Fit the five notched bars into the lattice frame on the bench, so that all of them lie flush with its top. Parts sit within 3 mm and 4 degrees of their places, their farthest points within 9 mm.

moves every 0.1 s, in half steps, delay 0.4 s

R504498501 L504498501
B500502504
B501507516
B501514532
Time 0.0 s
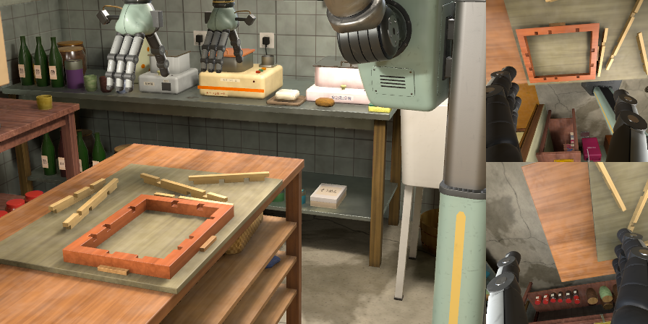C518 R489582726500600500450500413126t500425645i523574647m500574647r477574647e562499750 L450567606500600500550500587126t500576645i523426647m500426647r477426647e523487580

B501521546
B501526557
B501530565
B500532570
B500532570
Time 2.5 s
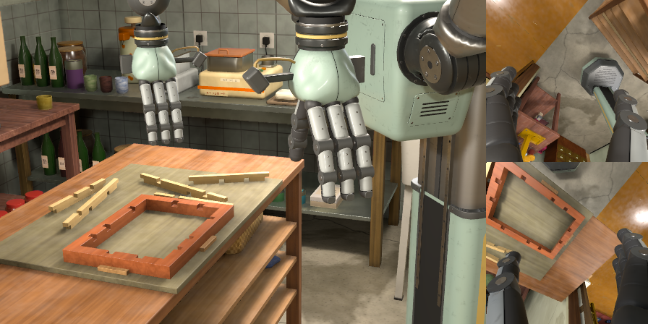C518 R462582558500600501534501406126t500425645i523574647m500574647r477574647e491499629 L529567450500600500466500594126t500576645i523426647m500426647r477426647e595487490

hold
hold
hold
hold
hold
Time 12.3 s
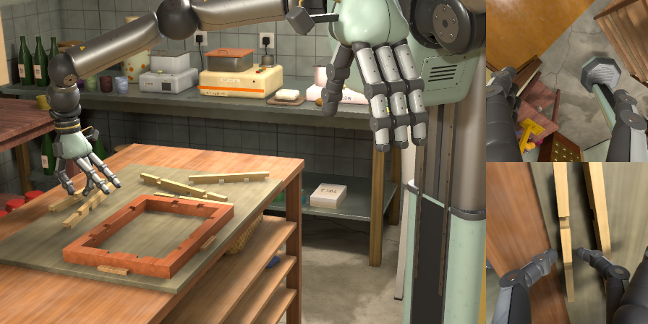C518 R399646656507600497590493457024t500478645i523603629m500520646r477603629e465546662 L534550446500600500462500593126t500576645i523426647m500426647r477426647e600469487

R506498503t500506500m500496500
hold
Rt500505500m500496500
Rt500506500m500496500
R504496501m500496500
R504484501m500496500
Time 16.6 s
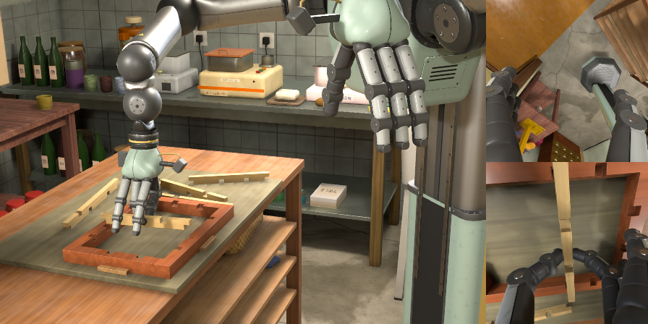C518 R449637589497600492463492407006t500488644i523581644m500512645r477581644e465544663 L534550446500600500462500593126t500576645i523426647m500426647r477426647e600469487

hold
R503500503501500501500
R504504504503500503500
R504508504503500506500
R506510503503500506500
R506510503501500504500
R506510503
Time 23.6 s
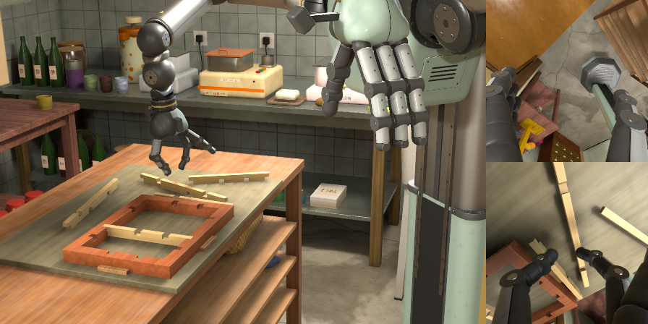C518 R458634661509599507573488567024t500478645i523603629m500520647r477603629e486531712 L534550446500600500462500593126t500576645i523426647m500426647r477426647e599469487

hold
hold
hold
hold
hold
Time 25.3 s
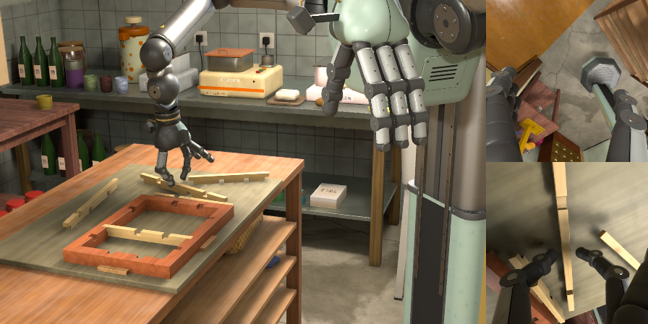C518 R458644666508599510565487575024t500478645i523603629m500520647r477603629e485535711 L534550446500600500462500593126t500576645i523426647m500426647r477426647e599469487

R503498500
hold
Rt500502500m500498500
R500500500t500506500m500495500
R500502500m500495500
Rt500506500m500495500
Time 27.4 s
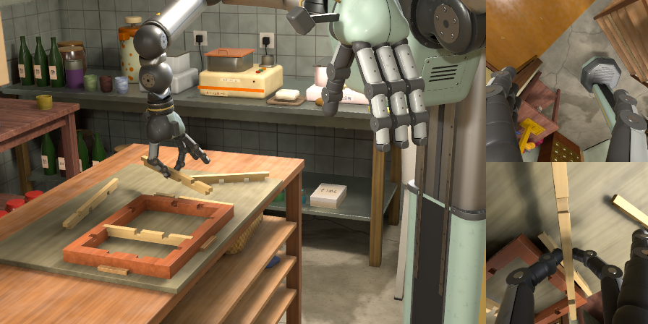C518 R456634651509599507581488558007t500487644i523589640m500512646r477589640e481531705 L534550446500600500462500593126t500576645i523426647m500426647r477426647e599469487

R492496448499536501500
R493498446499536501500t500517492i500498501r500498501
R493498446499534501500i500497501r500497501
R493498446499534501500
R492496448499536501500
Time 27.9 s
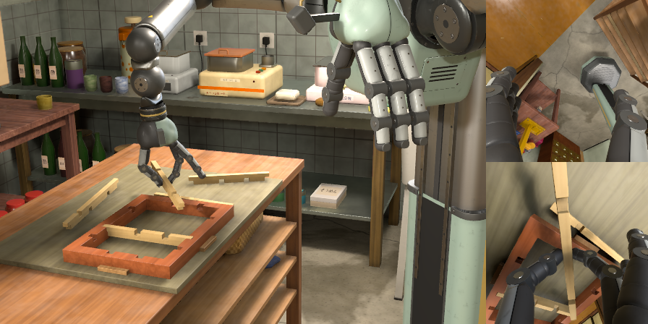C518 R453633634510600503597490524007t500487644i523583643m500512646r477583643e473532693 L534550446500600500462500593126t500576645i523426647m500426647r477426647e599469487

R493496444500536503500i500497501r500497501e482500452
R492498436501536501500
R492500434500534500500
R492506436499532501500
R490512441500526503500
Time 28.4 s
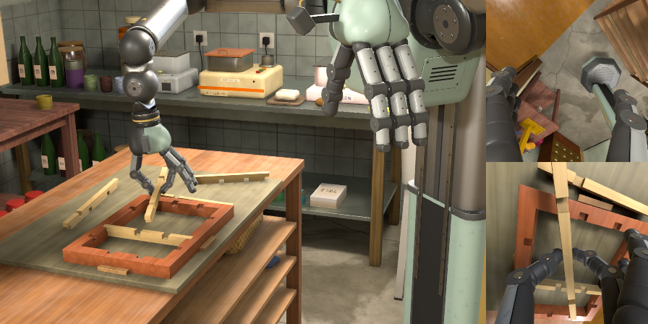C518 R451633619508600499599492490007t500487644i523580644m500512646r477580644e469534682 L534550446500600500462500593126t500576645i523426647m500426647r477426647e599469487

R495520459499518501500
R498520479
R500512497499502501500
R501504501
hold
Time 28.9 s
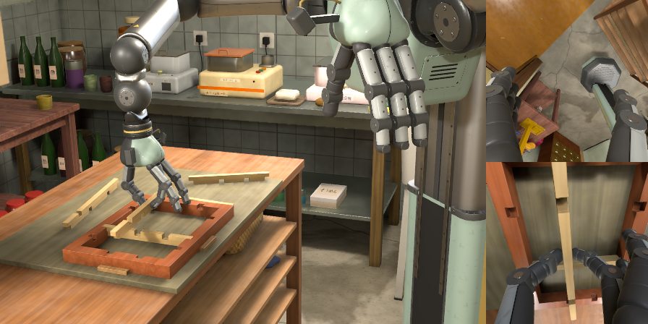C518 R448636602507600498593492465007t500487644i523578645m500512646r477578645e465537668 L534550446500600500462500593126t500576645i523426647m500426647r477426647e600469487

R501498501500500500500
hold
hold
R501502504
R503504506500502500500
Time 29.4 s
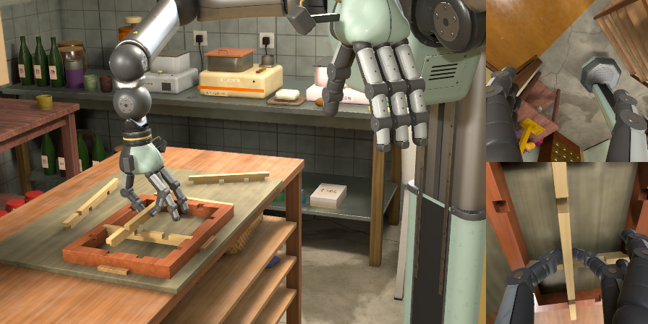C518 R448638601507600497593493464007t500487644i523578645m500512646r477578645e465538667 L534550446500600500462500593126t500576645i523426647m500426647r477426647e600469487

R503506506
R501506504
R501508504
R500508503
R501510501
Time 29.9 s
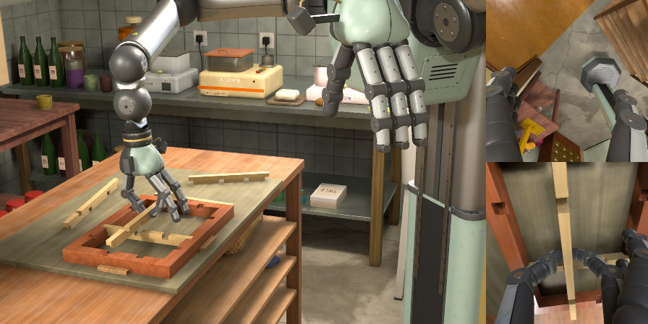C518 R448639602507600498592492463007t500487644i523578645m500512646r477578645e465539667 L534550446500600500462500593126t500576645i523426647m500426647r477426647e600469487

R501512501
R503512503
R503512503
R503512503
R501510504
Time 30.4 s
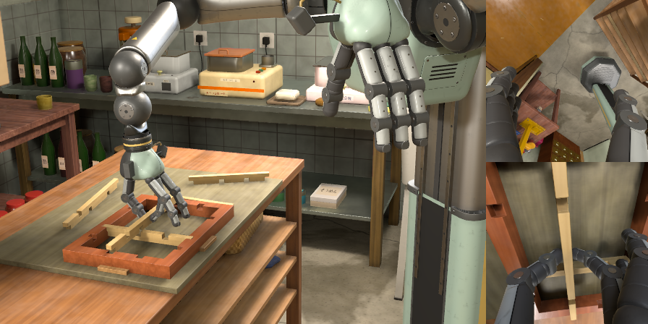C518 R448642602507600498593492463007t500487644i523578645m500512646r477578645e465540667 L534550446500600500462500593126t500576645i523426647m500426647r477426647e600469487

R500508503
R500506500
R501506501
hold
hold
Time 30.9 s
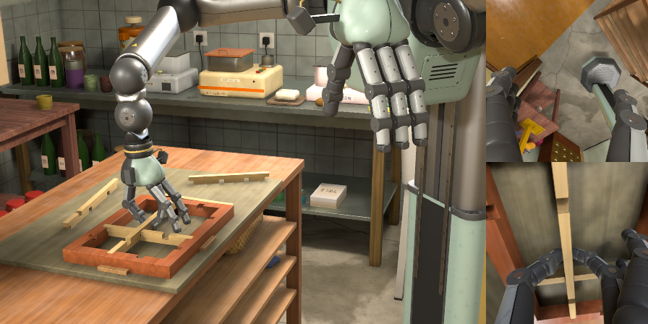C518 R448645602507600498593492463007t500487644i523578645m500512646r477578645e466542666 L534550446500600500462500593126t500576645i523426647m500426647r477426647e600469487

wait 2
Rt500513494m500479490
Rt500505498m500493497
R503496503t500499500m500500501
Rm500501500
Rt500499500
Rm500500499
R501492501t500498499m500502499
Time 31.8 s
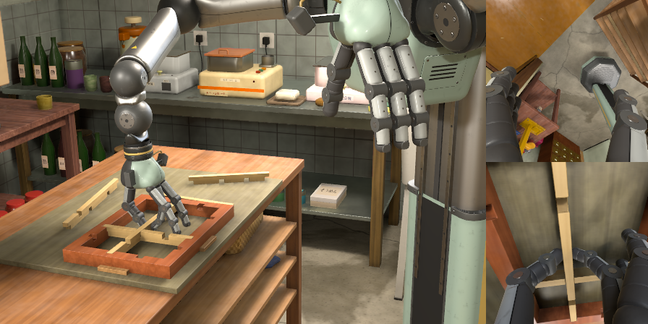C518 R448646602507600498593492463008t500487645i523578645m500513646r477578645e466543666 L534550446500600500462500593126t500576645i523426647m500426647r477426647e600469487

R501482501t500496499m500504499
R500466503500504500500
R501454504500508500500t500497500i500508496m500503500r500508496
R506452511500518500500t500498501i500514493m500501501r500514493e500472514
R510458524499530499500i500514492m500501501r500514492e500468528
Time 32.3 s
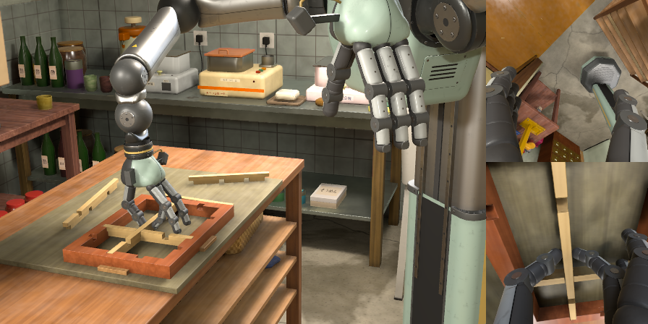C518 R448644602507600497593492463014t500483644i523578645m500515646r477578645e466542667 L534550446500600500462500593126t500576645i523426647m500426647r477426647e600469487

R515470534497538497500i500513491r500513491e506472539 Le493504504
R518484539499538496500i500512491r500512491e511490544
R516490538499538496500e509500542
R516496535499538499500i500505496r500505496
R516498535499540499500i500502498r500502498
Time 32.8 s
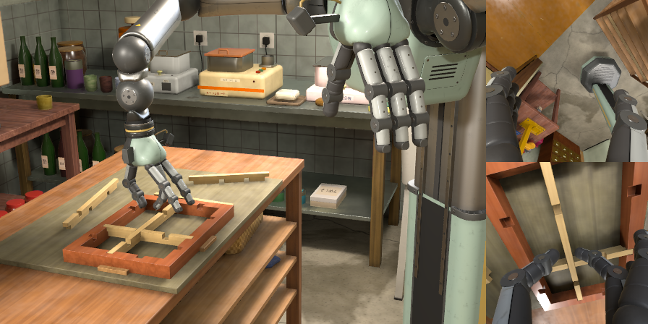C518 R450633606507600495582492444020t500480645i523593637m500518647r477593637e467535674 L534550446500600500462500593126t500576645i523426647m500426647r477426647e600469487

R516498535497540497500
R515498534496538499500
R516498532497538500500
R516498532499538499500
R515498531499538499500
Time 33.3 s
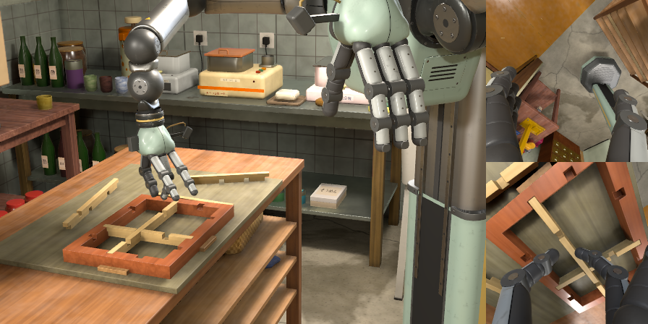C518 R454632614507599492559489420021t500480645i523602630m500518647r477602630e470535685 L534550446500600500462500593126t500576645i523426647m500426647r477426647e599469487

R515500531497538500500
R515500531496538499500
R516498532496538499500e523498536
R516498532497538500500e523500534
R516498535497538500500e529506539
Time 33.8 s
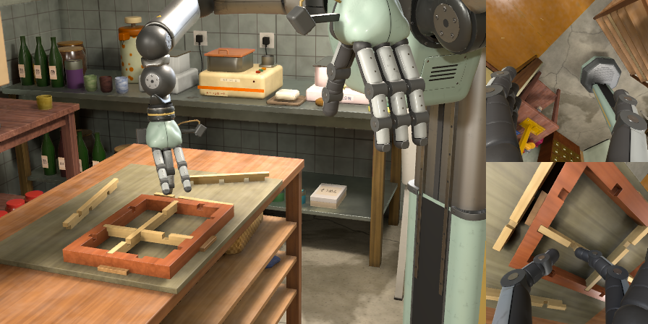C518 R458632624503599487523487404021t500480645i523602629m500518647r477602629e477537699 L534550446500600500462500593126t500576645i523426647m500426647r477426647e599469487

R518500536497538500500
R518502536497538500500
R519506538497536500500
R519512538499534501500
R519516535499530501500
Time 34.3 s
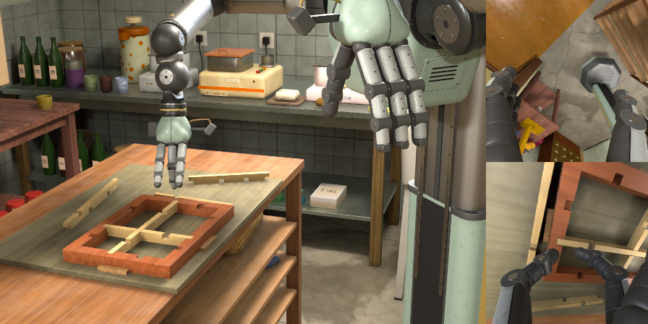C518 R462632633498599484487484402021t500480645i523602629m500518647r477602629e485538711 L534550446500600500462500593126t500576645i523426647m500426647r477426647e599469488

R513520524499522501500
R507520515499512501500
R502512507500506500500
hold
hold
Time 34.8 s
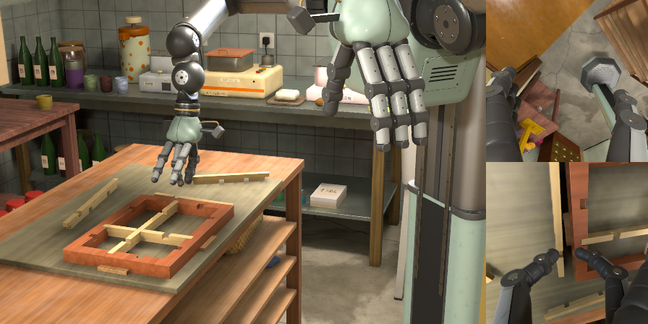C518 R466636641492598483460482410021t500480645i523602629m500518647r477602629e493540719 L534550446500600500462500593126t500576645i523426647m500426647r477426647e599469488

R503498500
hold
hold
R503512500
R503526500497498500500
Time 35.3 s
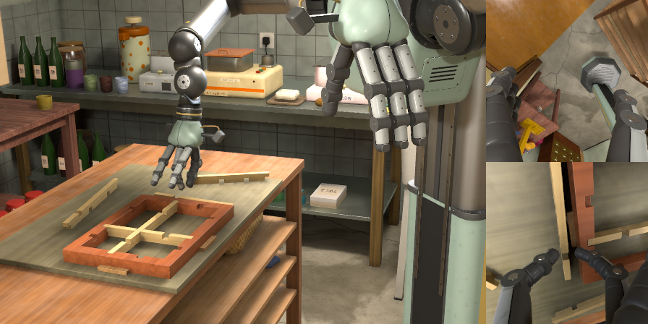C518 R466638642492598484457482411021t500480645i523602629m500518647r477602629e493540719 L534550446500600500462500593126t500576645i523426647m500426647r477426647e599469488

R501528499
R503522503
R504516507
R509514511
R509516514
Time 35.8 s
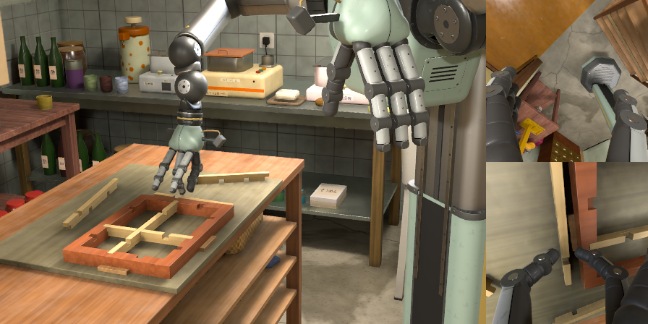C518 R466642642492598482458481411021t500480645i523602629m500518647r477602629e493542719 L534550446500600500462500593126t500576645i523426647m500426647r477426647e599469488

R509514514
R506508508
R504502504
R501500501
hold
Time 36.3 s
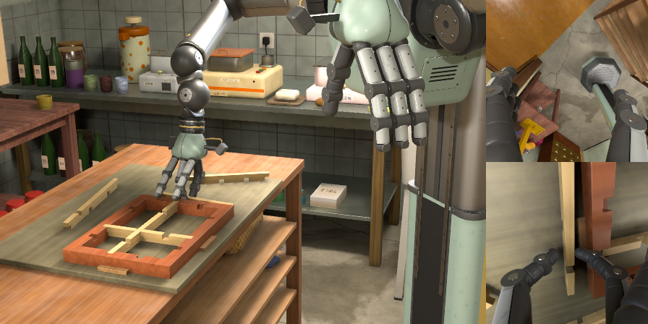C518 R467647644492598482458481411021t500480645i523602629m500518647r477602629e495543720 L534550446500600500462500593126t500576645i523426647m500426647r477426647e599469488

Rt500502500m500498500
R500498497t500505500m500495500
R499500496t500505500
R499500496t500505500m500495500
Rt500503499m500495498
Rt500513495i500497503m500480491r500497503
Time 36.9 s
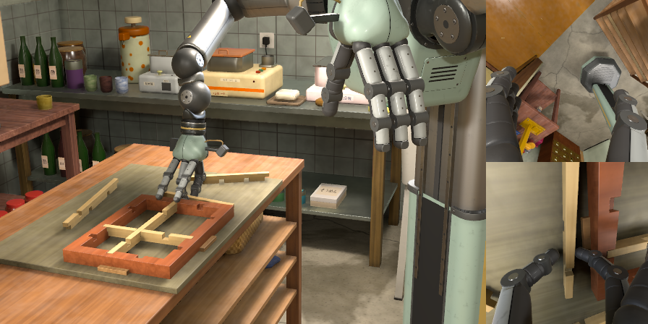C518 R467647645492598482458481411020t500480645i523602629m500518647r477602629e495543720 L534550446500600500462500593126t500576645i523426647m500426647r477426647e599469488

R501496501t500523487i500494505m500466479r500494505
R501484501t500528484i500494505m500462474r500494505
R501470501500498500500t500527485i500494505m500464476r500494505
R503458500500494500500i500494505m500463475r500494505
R501452499500488500500i500493505m500462475r500493505
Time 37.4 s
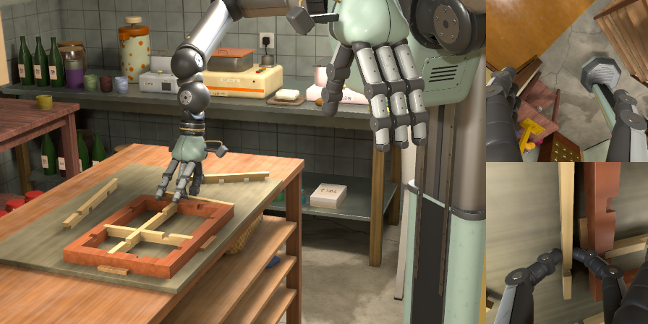C518 R467647644492598482458481411008t500486645i523601630m500511645r477601630e494543720 L534550446500600500462500593126t500576645i523426647m500426647r477426647e599469488

R500462494501478499500t500526485i500494504r500494504
R498476490501468499500
R498484487503464500500i500495503r500495503
R498488487501464501500e481488485
R498490487500462500500i500495503r500495503e480490481
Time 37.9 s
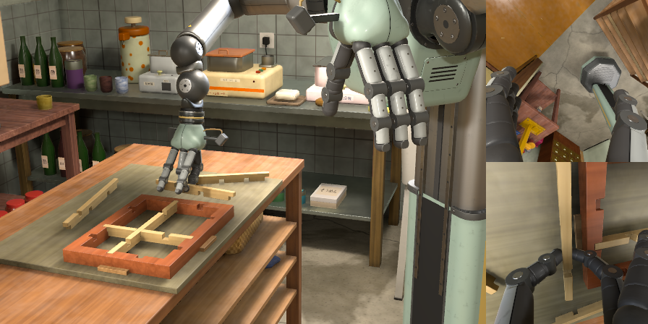C518 R467638644493598482464481409006t500487644i523591639m500511645r477591639e495540721 L534550446500600500462500593126t500576645i523426647m500426647r477426647e599469488

R500492489501462499500
R503494489503464500500
R501494487501464501500
R500496489500464500500
R498496487500462500500
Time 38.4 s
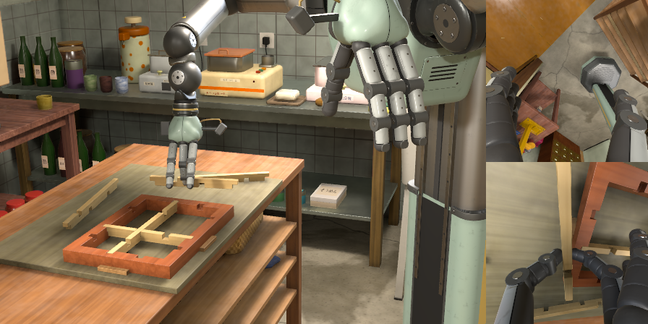C518 R466635640500598482497482402006t500487644i523585642m500511645r477585642e491539717 L534550446500600500462500593126t500576645i523426647m500426647r477426647e599469487

R500496489501462501500
R500496489501464501500
R500496489503464500500
R500498489501462501500
R498498490501462501500
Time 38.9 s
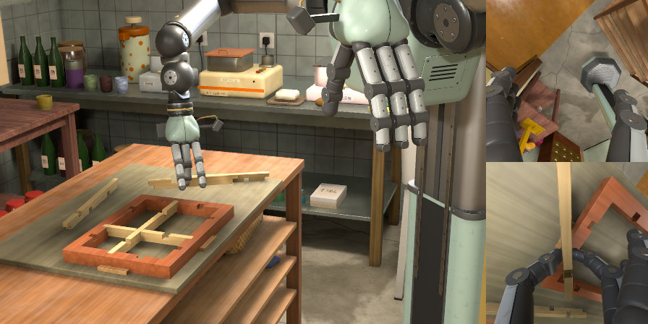C518 R466634637506599484532483407006t500487644i523584643m500511645r477584643e486539712 L534550446500600500462500593126t500576645i523426647m500426647r477426647e599469487

R501498490500464500500
R501498490500464500500e478490474
R500498492501462501500e481488473
R498498490501462501500
R501498490501464501500
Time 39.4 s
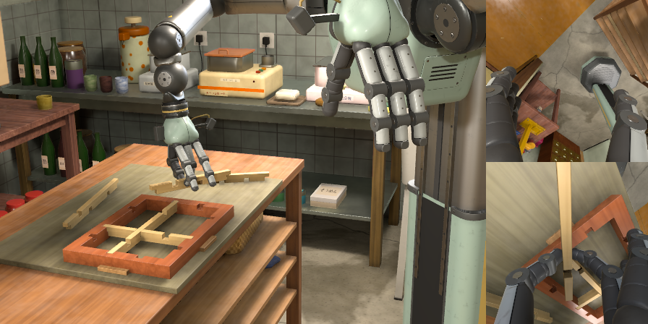C518 R465633634509599488560485421006t500487644i523584643m500511645r477584643e482538707 L534550446500600500462500593126t500576645i523426647m500426647r477426647e599469487

R501498490501464501500
R500498489500464503500
R501498490500464503500
R501498490501462501500e484488471
R501498490500462500500e482476469
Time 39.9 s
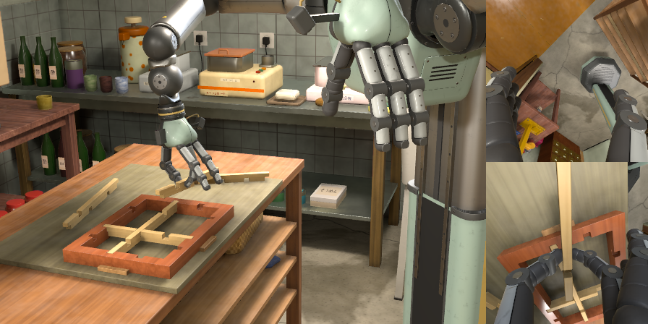C518 R465633631513599493583486446006t500487644i523584643m500511645r477584643e478537701 L534550446500600500462500593126t500576645i523426647m500426647r477426647e599469487

R500498489500462500500
R500498492500464503500
R501498490500464503500
R501498490499464501500
R501498490500464500500
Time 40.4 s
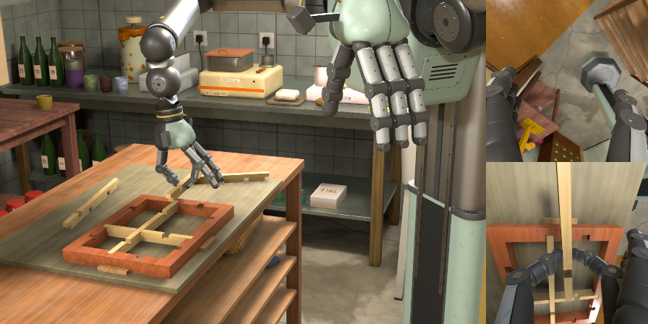C518 R465633628513599498597487482006t500487644i523584643m500511645r477584643e473533693 L534550446500600500462500593126t500576645i523426647m500426647r477426647e599469487

R500498492501462501500
R501498490500462503500
R500498489499464501500
R501498490499464501500e493492476
R501498490499462501500e492488473
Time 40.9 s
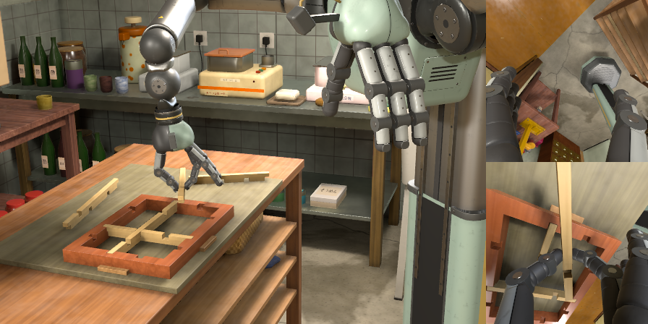C518 R465633625512599502598488513006t500487644i523584643m500511645r477584643e471533689 L534550446500600500462500593126t500576645i523426647m500426647r477426647e599469488

R501500490499462501500
R501500490499464501500i500499500m500463476r500499500
R500498489499464501500
R500500489499462501500i500498501r500498501
R501502487499462501500i500497501r500497501
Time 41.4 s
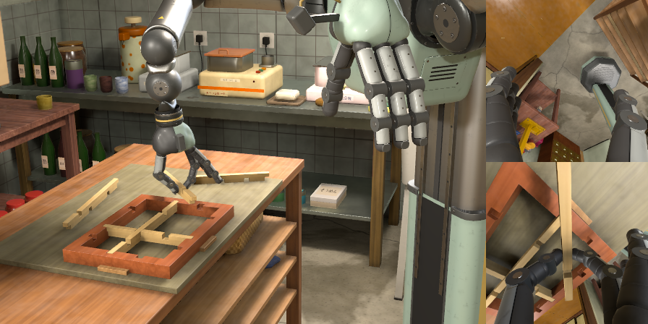C518 R464633622509599506586489550006t500487644i523584643m500511645r477584643e469530682 L534550446500600500462500593126t500576645i523426647m500426647r477426647e599470488

R501502487499464501500
R500502486499464501500
R498502487499464501500i500498501r500498501
R500504486499464501500
R501506487499468501500
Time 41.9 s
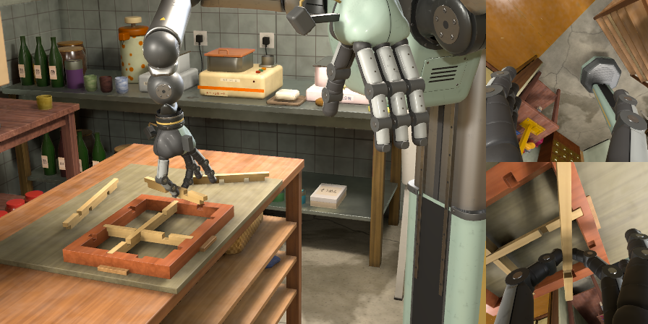C518 R464633618506600507563491577006t500487644i523580644m500511645r477580644e468529677 L534550446500600500462500593126t500576645i523426647m500426647r477426647e599469488

R501510490500472500500
R500512494500480500500
R500514497497490500500
hold
R503502503500500500500
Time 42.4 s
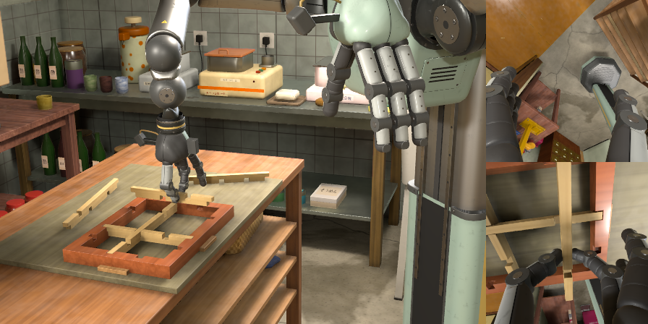C518 R463635614502600508535492593006t500487644i523578645m500511645r477578645e466530672 L534550446500600500462500593126t500576645i523426647m500426647r477426647e599469488

Re498494490
hold
hold
hold
hold
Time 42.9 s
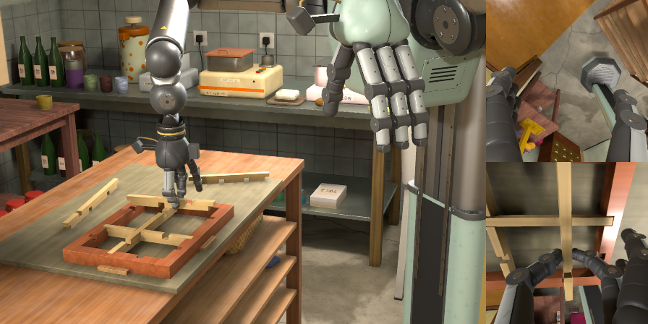C518 R463637613502600508528492596006t500487644i523578645m500511645r477578645e466530671 L534550446500600500462500593126t500576645i523426647m500426647r477426647e599469488

hold
R500498503
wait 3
R500504503500502503500
R500508503500504506500
R500510503500506506500
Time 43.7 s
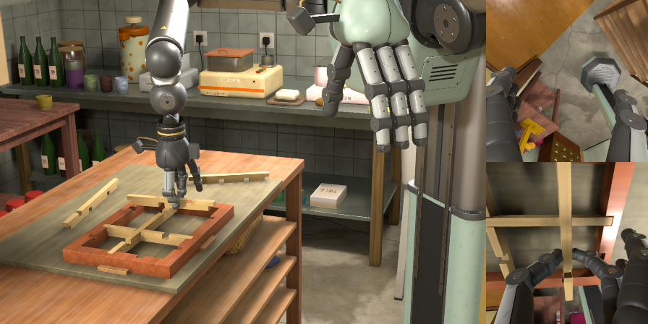C518 R463637613502600508529492595006t500487644i523578645m500511645r477578645e466530671 L534550446500600500462500593126t500576645i523426647m500426647r477426647e599469487

R500510503501506504500
R500510503
R501510501
R501512501
R501512501501500501500
R501512501506500500500
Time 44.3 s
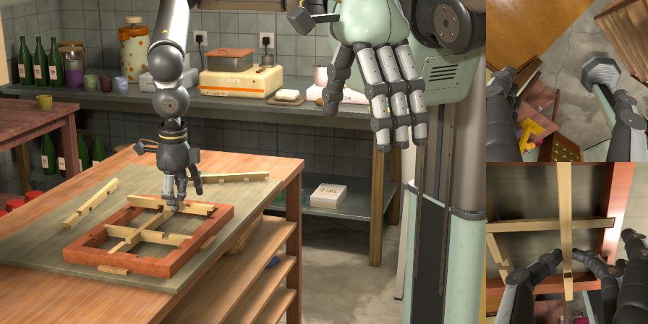C518 R463639613499600508532492594006t500487644i523578645m500511645r477578645e466531671 L534550446500600500462500593126t500576645i523426647m500426647r477426647e599469487

R501512501508500497500
R503512500511500497500
R503512500513500496500
R500508500510500496500
R497504503
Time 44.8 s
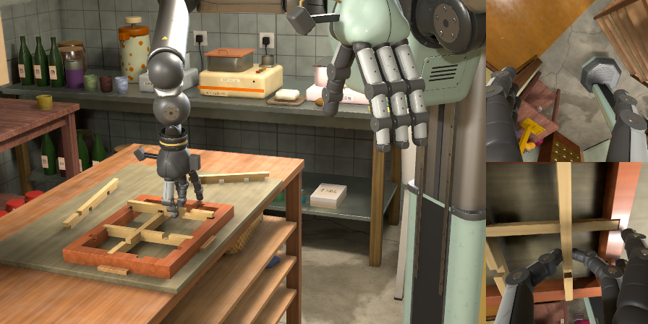C518 R462643613499599511533490594006t500487644i523578645m500511645r477578645e465534666 L534550446500600500462500593126t500576645i523426647m500426647r477426647e599469487

R499502504501500501500
R503502503
R503502503500500500500
hold
hold
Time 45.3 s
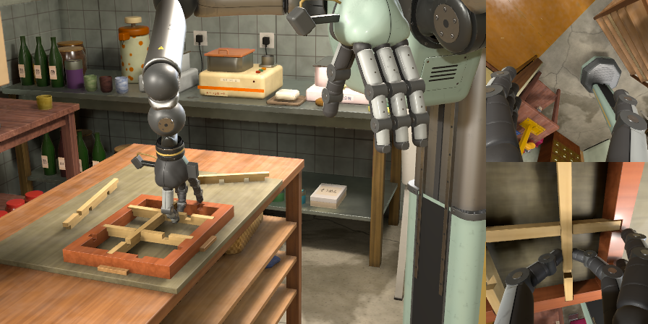C518 R462646613502598519532481593006t500487644i523578645m500511645r477579645e464535660 L534550446500600500462500593126t500576645i523426647m500426647r477426647e599469487

hold
R501498501t500521489m500471484
Rt500507497m500489496
Rt500499500m500499500r500501500
Rm500500499r500501500
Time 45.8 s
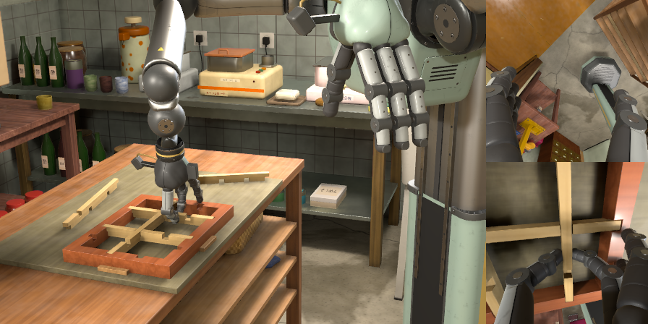C518 R462646613502598520532480593006t500487644i523578645m500511645r477579645e464535660 L534550446500600500462500593126t500576645i523426647m500426647r477426647e599469487

Rt500499500r500499500
R503496503m500500499r500499500
R501490504t500498500m500502500
R500482503t500495500i500508496m500505500r500508496
R501466501500504500500t500493500i500514492m500506501r500515491
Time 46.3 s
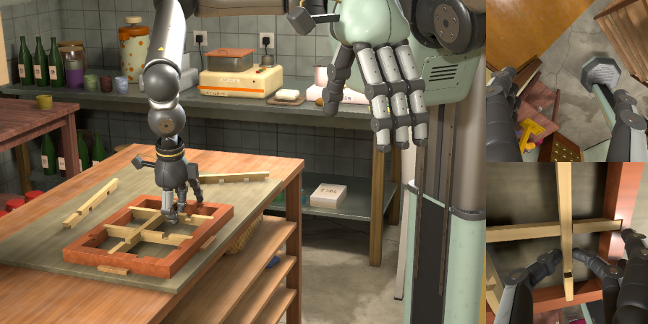C518 R462646613502598520532481593011t500485644i523578645m500513646r477580645e464535660 L534550446500600500462500593126t500576645i523426647m500426647r477426647e599469487

R497450503500508500500t500495500i500517490r500516490e501458501
R479448516499518501500i500513491r500513491e503448517
R462454528497530500500i500511492r500509493e506462528
R454474536496536499500i500507494r500507495
R448488536497538500500i500505496r500505496
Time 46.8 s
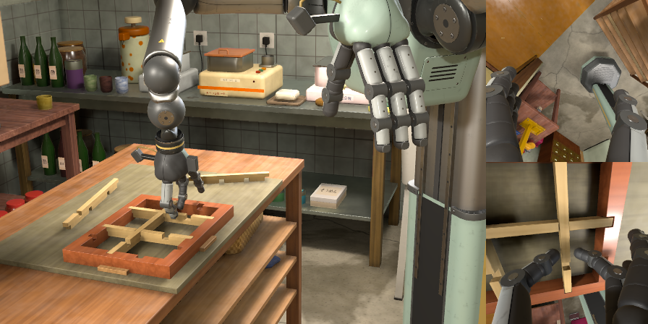C518 R462640613502598519534481592021t500480644i523587640m500518646r477589639e465533661 L534550446500600500462500593126t500576645i523426647m500426647r477426647e599469487

R450496535497538500500
R454498533496538501500i500503497
R455498532497538503500i500502498
R458498529497536503500
R461500529497536503500i500503498
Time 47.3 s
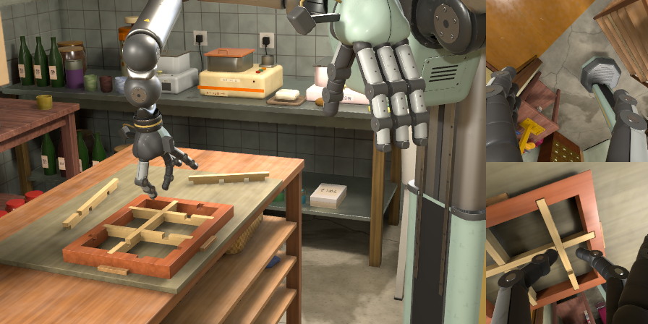C518 R450632621508599515563483576024t500478644i523601631m500520646r477602630e466525670 L534550446500600500462500593126t500576645i523426647m500426647r477426647e599469488

R460500530497538503500
R461500529497538503500i500501499
R459498528497538503500
R458498529497538503500
R460498530499538504500
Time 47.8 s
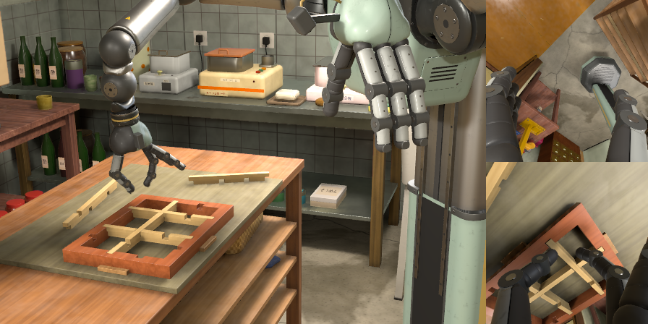C518 R438632629510599509586487550024t500478644i523602630m500520646r477602629e468528677 L534550446500600500462500593126t500576645i523426647m500426647r477426647e599469488

R458498532499538504500
R455498532497538503500
R454500533497538503500
R453504535499538504500
R450510535500534503500
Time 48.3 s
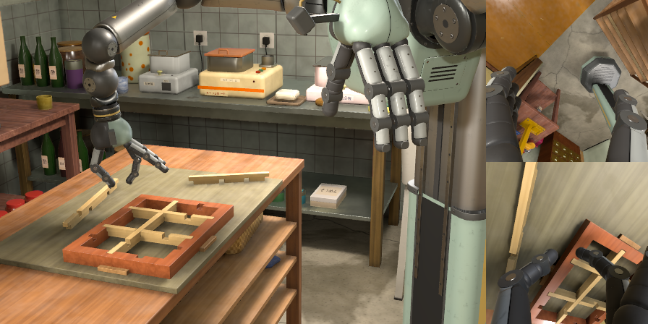C518 R428632636510599503597490520024t500478644i523602629m500520646r477602629e468530680 L534550446500600500462500593126t500576645i523426647m500426647r477426647e599469487

R452516532500530503500
R468522525500520503500
R485524513500512503500
R494514506
hold
